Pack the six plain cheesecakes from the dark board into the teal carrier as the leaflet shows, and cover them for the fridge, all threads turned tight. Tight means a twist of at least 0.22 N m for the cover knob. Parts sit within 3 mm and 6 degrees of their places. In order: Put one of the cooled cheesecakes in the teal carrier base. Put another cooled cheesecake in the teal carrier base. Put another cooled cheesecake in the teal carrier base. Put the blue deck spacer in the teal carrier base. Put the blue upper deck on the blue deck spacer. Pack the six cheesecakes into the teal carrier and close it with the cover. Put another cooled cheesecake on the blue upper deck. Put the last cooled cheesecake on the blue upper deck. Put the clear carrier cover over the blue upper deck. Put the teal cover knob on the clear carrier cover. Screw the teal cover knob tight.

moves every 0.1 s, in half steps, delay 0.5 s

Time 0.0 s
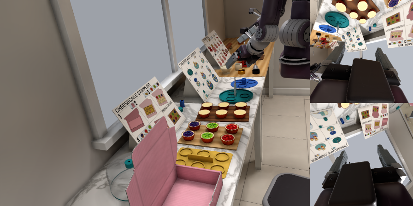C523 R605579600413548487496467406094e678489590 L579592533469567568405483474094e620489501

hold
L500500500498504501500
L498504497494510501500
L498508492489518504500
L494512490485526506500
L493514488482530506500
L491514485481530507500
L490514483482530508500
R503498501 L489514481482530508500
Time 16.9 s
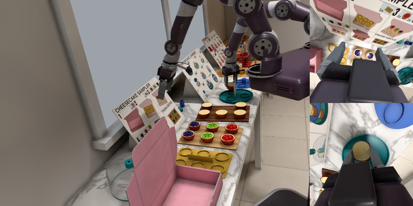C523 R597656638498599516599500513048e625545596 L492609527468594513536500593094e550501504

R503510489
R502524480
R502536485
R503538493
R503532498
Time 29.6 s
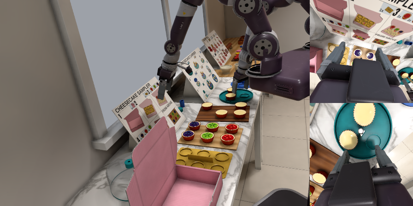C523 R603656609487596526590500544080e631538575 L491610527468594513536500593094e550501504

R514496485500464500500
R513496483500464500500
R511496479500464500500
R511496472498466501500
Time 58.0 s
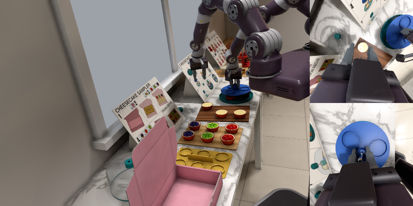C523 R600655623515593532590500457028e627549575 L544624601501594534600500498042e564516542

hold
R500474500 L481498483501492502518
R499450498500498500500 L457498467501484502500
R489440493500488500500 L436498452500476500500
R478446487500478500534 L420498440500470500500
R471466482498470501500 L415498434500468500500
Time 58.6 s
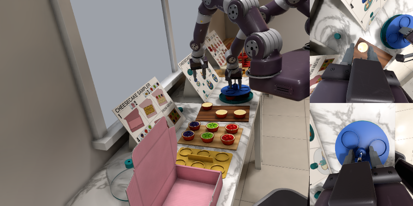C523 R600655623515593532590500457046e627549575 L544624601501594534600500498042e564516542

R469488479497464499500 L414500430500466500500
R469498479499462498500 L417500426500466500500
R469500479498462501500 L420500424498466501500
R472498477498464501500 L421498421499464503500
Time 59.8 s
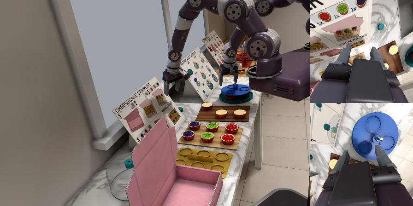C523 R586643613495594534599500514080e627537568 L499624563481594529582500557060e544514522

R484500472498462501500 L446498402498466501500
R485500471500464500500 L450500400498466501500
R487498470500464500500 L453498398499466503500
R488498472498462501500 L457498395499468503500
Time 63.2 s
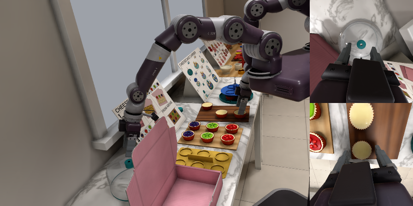C523 R585662553473596505519500598080e608537550 L450632452466594491476501597060e521533470

R502498499500500500467
hold
hold
hold
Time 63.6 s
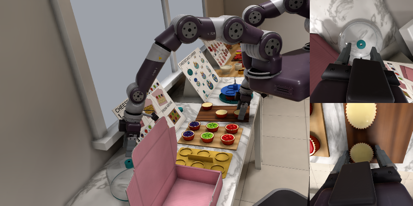C523 R585668553473596505519500598080e606544550 L450632452466594491476501597060e521533470

hold
hold
hold
hold
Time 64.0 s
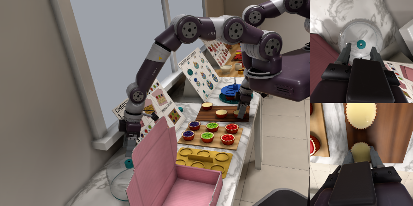C523 R585668553473596505519500598048e606544550 L450632452466594491476501597060e521533470

R502496499
R502478499
R501460502
R501454502
R502460499
R502476499
hold
R503498501500500500503
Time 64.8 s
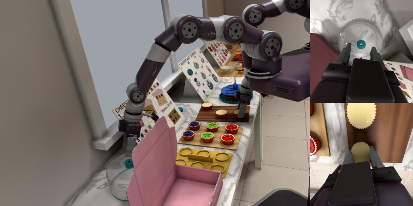C523 R585666553473596505519500598048e607542550 L450632452466594491476501597060e521533470

hold
R502498499500500500497
hold
hold
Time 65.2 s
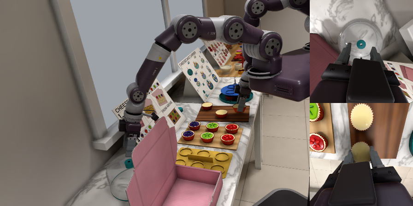C523 R585658553473596505519500598048e609535549 L450632452466594491476500597060e521533470

hold
R504482519500506500500
R507462540500512500500
R509444558501518502500
R511432573501522502500
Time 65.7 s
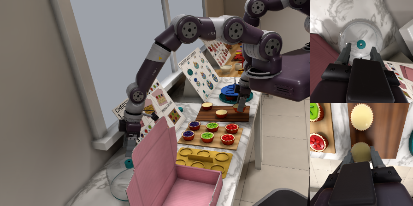C523 R585658553473596505519500598051e609534549 L450632452466594491476501597060e521533470

R513428581500526500500
R513430585502528499500
R514436590502526499500
R513440597500528500500
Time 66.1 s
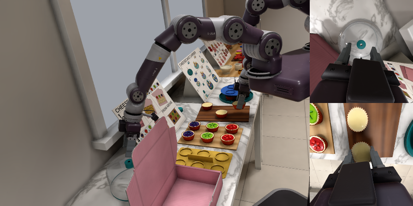C523 R585655556473596506522500597049e611531552 L450632452466594491476500597060e521533470

R517450604500528500500e543478537 Le499500498
R519462607500528500500e535488540
R520476593500532500500e520496534
R515486572502536499500e512506521 Le500500500
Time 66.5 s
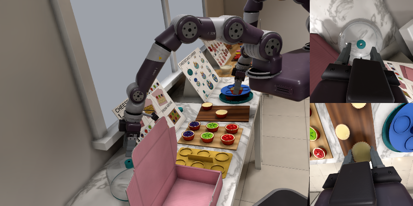C523 R588639574474596511541500591049e621518560 L450632452466594491476500597060e521533470

R512492560502538499500
R512494556502540499500
R513496553502540499500
R513498553503538501500
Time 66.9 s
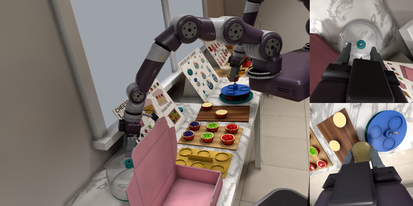C523 R590629595477596516559501581049e630512568 L450632452466594491476500597060e521533470

R511498554501538502500
R511498554500538500500
R511498554502538499500
R511500554502538499500
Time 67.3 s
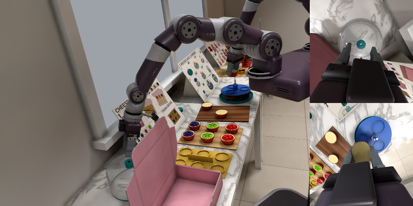C523 R593627609483596521579500561049e632514572 L450632452466594491476501597060e521533470

R512504556503538501500
R513516553503536501500
R509546539501528502500
R508574525500520500500
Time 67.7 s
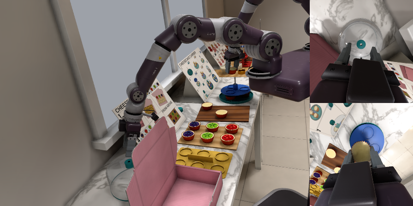C523 R595627621490596525593500536049e632518577 L450632452466594491476501597060e521533470

R505572513
R503554501503502501500
R502528496
hold
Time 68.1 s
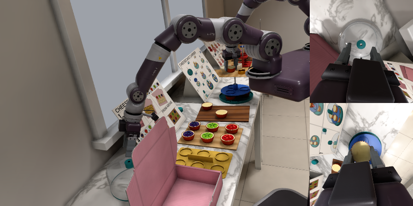C523 R597629633498596527600500508049e631524582 L450632452466594491476501597060e521533470

hold
hold
R502516496
R503532493
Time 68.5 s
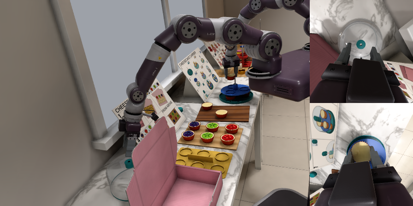C523 R598643637501596527600499499049e628536587 L450632452466594491476501597060e521533470

R503538493
R502534496
R504528495
R503520498
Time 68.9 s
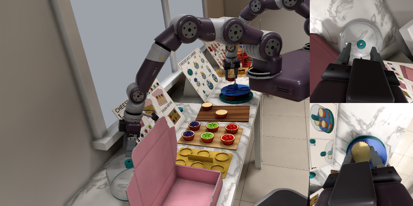C523 R598644636500596528600500499049e628537587 L450632452466594491475500597060e521533470

R503510498
R503500501500500500520
hold
hold
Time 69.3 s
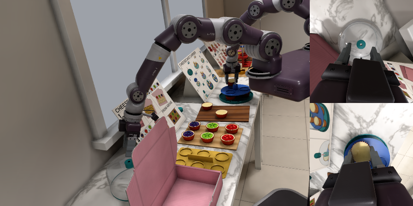C523 R598652635501596528600500499049e627543588 L450632452466594491476501597060e521533470

hold
hold
hold
hold
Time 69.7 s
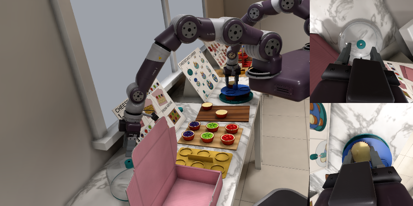C523 R598655635501596528600500499058e626545588 L450632452466594491476501597060e521533470

hold
hold
R504500500
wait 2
R502498499
R502494499
R499474498501498502500
R490456494501494502511
R461462481500482500500
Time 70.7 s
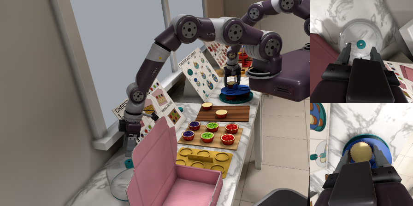C523 R598655635501596528600500499069e626545589 L450632452466594491476501597060e521533470

R433478470499472498500
R423492460498466501500
R424498454498462501500
R428498450500462500500
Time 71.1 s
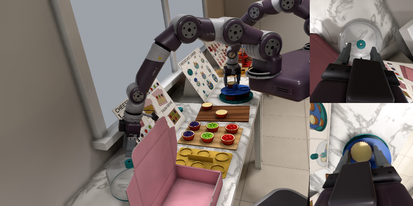C523 R598653635500596528600500500069e627543588 L450632452466594491476501597060e521533470

R434498444501462502500
R441498440499462503500
R448498436498462501500
R456500430498464501500
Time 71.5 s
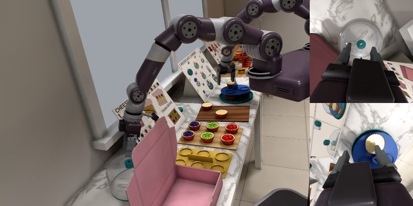C523 R585648629495596527598500518080e622540584 L450632452466594491475501597060e521533470

R464500428498464501500
R473498423498462501500
R482498418498462501500
R489500416498462501500
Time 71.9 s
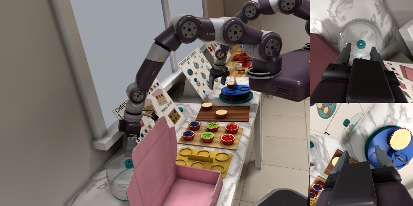C523 R570648617488596525589500546080e615541577 L450632452466594491476501597060e521533470

R497504413498462501500
R505506411498462501500
R513510408498464501500
R521514411498464501500
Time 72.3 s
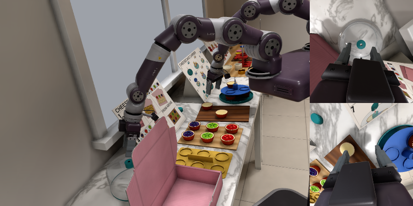C523 R561648601481596520572500569080e611539570 L450632452466594491476501597060e521533470

R526518415500466500500e487494466
R525518432500474500500e483498471 Le496500498
R520516451498482501500e487504478
R515510470498490501500e492504486
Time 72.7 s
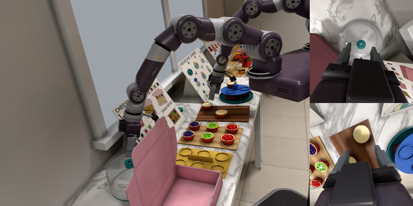C523 R559649582476596514549500587080e609536561 L450632452466594491475501597060e521533470

Re495500496
R505500497
hold
hold
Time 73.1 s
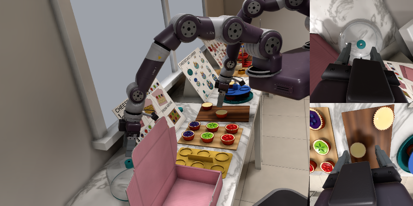C523 R563652565474596508527500596080e607535554 L450632452466594491476500597060e520532470

R497516502
R492536502
R494546501
R496546500
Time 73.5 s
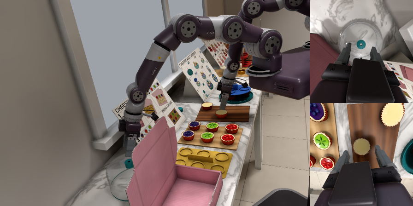C523 R565654561473596506523500597080e606535553 L450632452466594491476501597060e520532470

R498540501
R501530502e495532499
R504516500e497516499
R503502501e499506498
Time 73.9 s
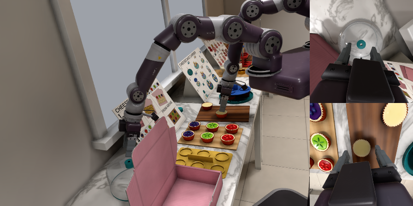C523 R563658562473596506523500597080e605539553 L450632452466594491476500597060e520532470

Re500502500
hold
hold
R502498499500500500467
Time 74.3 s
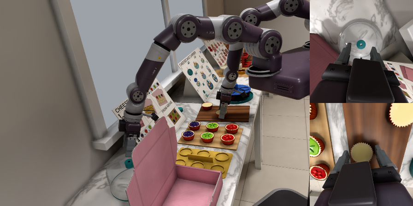C523 R562667562473596506523501597080e603548553 L450632452466594491476501597060e520532470

hold
hold
R503500501500500500497
hold
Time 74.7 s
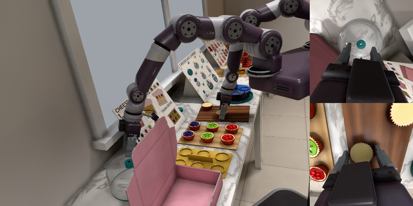C523 R563668562473596506523501597080e603548553 L450632452466594491476501597060e520532470

hold
hold
hold
R503496501500500500503
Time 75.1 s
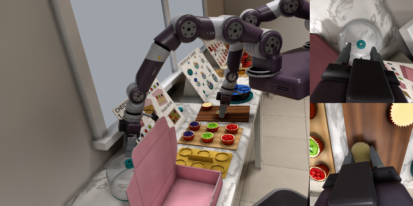C523 R562667562473596506523500597048e603548553 L450632452466594491476500597060e520532470

R503480501
R503462501
R502452499500500500497e521466492 Le499502498
R502456499e524472493
R502474499e511484496
Re502496499
R501498502
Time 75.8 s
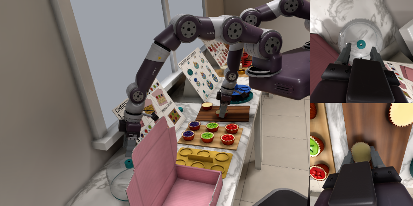C523 R563666562473596506523500597051e603547553 L450632452466594491476501597060e520532470

hold
hold
hold
R501490513500508500500
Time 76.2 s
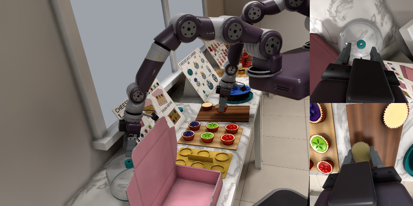C523 R563658562473596506523500597049e607540552 L450632452466594491476500597060e520532470

R497484527500518500500
R498478540501526502500
R501474548500534500500
R501470553500538500500
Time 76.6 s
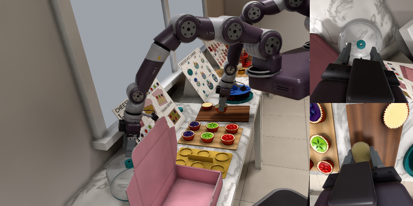C523 R562658562473596506523500597049e607540552 L450632452466594491476501597060e520532470

R504470554500538500500
R506472553502536499500
R507474551502536499500
R512478548500538500500
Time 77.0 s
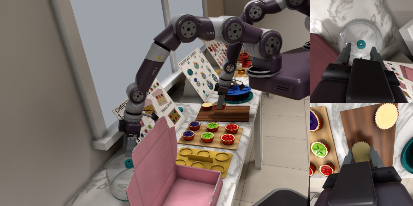C523 R562655567474596509534500594049e609539554 L450632452466594491476501597060e520532470

R514480547501538502500
R519484547503538501500
R522486545502538499500
R525490543500538500500
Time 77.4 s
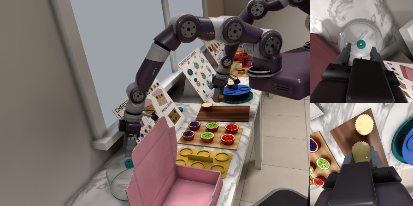C523 R562649579478596516559500581049e613537557 L450632452466594491476501597060e520532470

R527492542500536500500
R531494540502536499500
R534496538502538499500
R537498534502538499500
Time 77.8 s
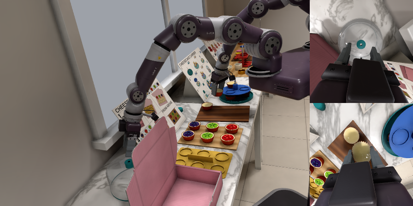C523 R565645590483596522580501560049e616537561 L450632452466594491476501597060e520532470

R539498535500536500500
R541498534500536500500
R543498533502538499500
R545498529502536499500
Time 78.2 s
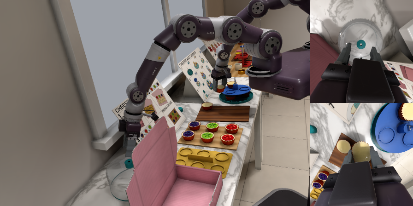C523 R571644599490596525594500535049e618537564 L450632452466594491476501597060e520532470

R545498525500534500500
R537498520500528500500
R526498512502518499500
R515498505502510499500
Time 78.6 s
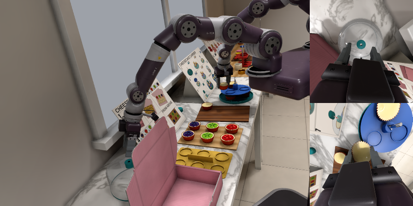C523 R579644607498596527600500507049e620538568 L450632452466594491476501597060e520532470

hold
hold
R504514502
R507530508
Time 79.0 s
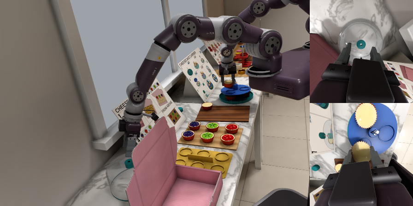C523 R587644613505596527598500481049e623538571 L450632452466594491476501597060e520532470

R509536507
R506534506
R504528502
R504520500
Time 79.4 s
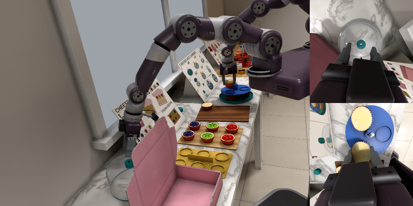C523 R589644614506596527597500477049e624538572 L450632452466594491476501597060e520532470

R503510498
R502502499501500502520
hold
hold
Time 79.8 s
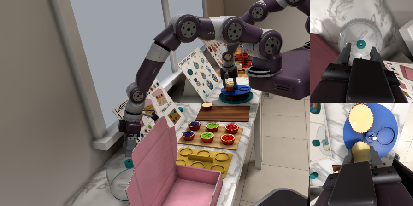C523 R590651615507596527597500477049e622544574 L450632452466594491476501597060e520532470

hold
hold
hold
R501476497500498500500
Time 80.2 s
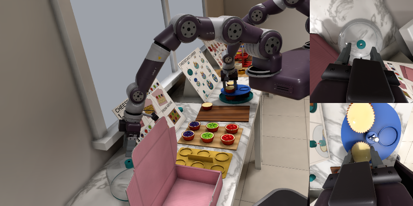C523 R590655615506596527597500477064e622546574 L450632452466594491476501597060e520532470

R494456494500496500511
R474460483500486500500
R452476470502474499500
R440490461503466501500
R434496460503464501500
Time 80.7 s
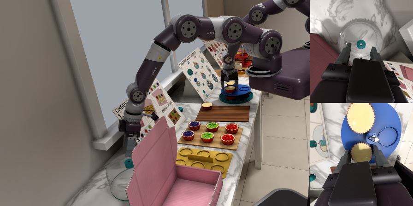C523 R590654615506596527597500477069e622546574 L450632452466594491476501597060e520532470

R435502462503466501500
R437506461503466501500
R438510458503464501500
R436514459502464503500
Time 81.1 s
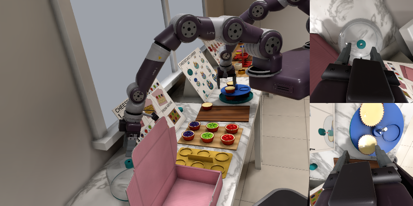C523 R582647611502596529600500492080e621541570 L450632452466594491475501597060e520532470

R437518461502466503500
R441518463502470503500
R455516471501476502500
R470510481501482502500
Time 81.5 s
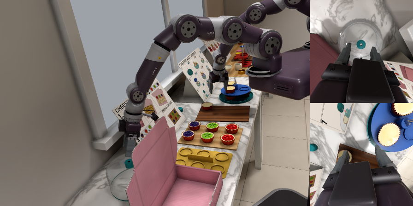C523 R567648602495595531598499518080e615544565 L450632452466594491476501597060e520532470

R487504489
hold
R502498499
hold
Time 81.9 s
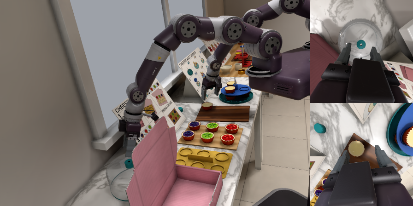C523 R553652593487594530591500542080e609549560 L450632452466594491476501597060e520532470

R503500501
R500516504
R496532509
R496542509
R499546505
